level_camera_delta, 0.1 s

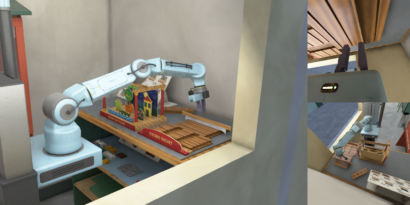R 267 489 1564, 20 97 -15, 75 -5 66, 22. Camera 603, 0 28 96, 100 -1 0

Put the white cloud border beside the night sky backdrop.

R506527502500500500500
